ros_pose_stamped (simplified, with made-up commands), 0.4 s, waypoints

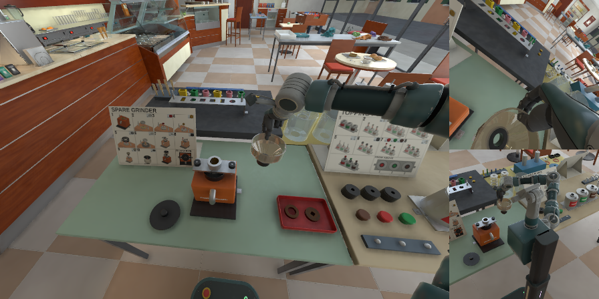R 584 -112 260, -12 0 -99, 99 1 -12, 0, tips 16 40 124, 24 51 124, 7 51 125, -10 43 56, -22 42 51. Base. Head 6 46. Camera 134 5 636, 69 7 -72, 10 -99 0
pose: {position: {x: 0.5838, y: -0.1115, z: 0.2604}, orientation: {x: -0.702, y: -0.710, z: 0.041, w: 0.044}}
gripper: {position: 0.0000}
thumb: {thumb_x: 0.0155, thumb_y: 0.0395, thumb_z: 0.1238}
index: {index_x: 0.0240, index_y: 0.0513, index_z: 0.1244}
middle: {middle_x: 0.0066, middle_y: 0.0508, middle_z: 0.1251}
ring: {ring_x: -0.0100, ring_y: 0.0429, ring_z: 0.0558}
little: {little_x: -0.0219, little_y: 0.0418, little_z: 0.0506}
base: {forward: 0.0000, left: 0.0000, turn_left: 0.000}
head: {pan: 0.100, tilt: 0.801}

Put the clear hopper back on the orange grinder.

pose: {position: {x: 0.5553, y: 0.0207, z: 0.3296}, orientation: {x: -0.702, y: -0.709, z: 0.044, w: 0.041}}
thumb: {thumb_x: 0.0206, thumb_y: 0.0805, thumb_z: 0.0988}
index: {index_x: 0.0184, index_y: 0.0329, index_z: 0.1143}
middle: {middle_x: 0.0033, middle_y: 0.0289, middle_z: 0.1102}
ring: {ring_x: -0.0101, ring_y: 0.0431, ring_z: 0.0557}
little: {little_x: -0.0214, little_y: 0.0414, little_z: 0.0509}
base: {forward: -0.0001, left: 0.0000, turn_left: 0.000}
